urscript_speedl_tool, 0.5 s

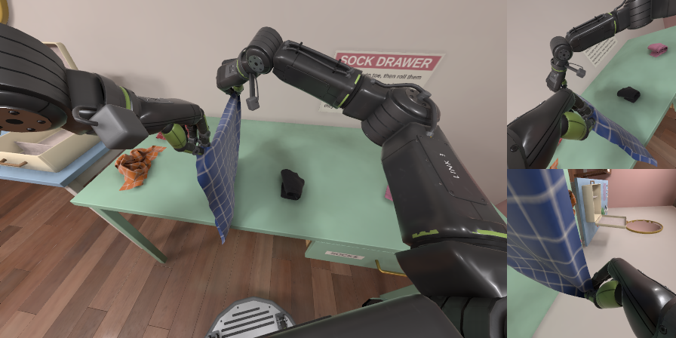R -60 220 578, 11 66 74, -99 1 14, 0, tips 14 42 124, 22 49 125, 7 49 126, -12 47 121, -27 49 109. L -105 214 260, 12 97 19, -53 23 -82, 0, tips 13 -50 120, 17 -57 126, 4 -55 125, -12 -49 122, -27 -51 109. Base. Head -12 45. Camera 730, 0 71 71, 100 0 0

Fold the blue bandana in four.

speedl(in_tool([-0.071, 0.099, -0.044, 0.00, -0.17, 0.01]), a=5) # right
rq_move(255) # right
set_thumb([0.000, 0.000, 0.000]) # right
set_index([0.000, 0.000, 0.000]) # right
set_middle([0.000, 0.000, 0.000]) # right
set_ring([0.000, 0.000, 0.000]) # right
set_little([0.000, 0.000, 0.000]) # right
speedl(in_tool([-0.090, 0.023, -0.090, 0.04, 0.00, 0.01]), a=5) # left
rq_move(255) # left
set_thumb([0.000, 0.000, 0.000]) # left
set_index([0.000, 0.000, 0.000]) # left
set_middle([0.000, 0.000, 0.000]) # left
set_ring([0.000, 0.000, 0.000]) # left
set_little([0.000, 0.000, 0.000]) # left
set_base([0.000, 0.000, 0.000])
set_head([0.00, 0.00])
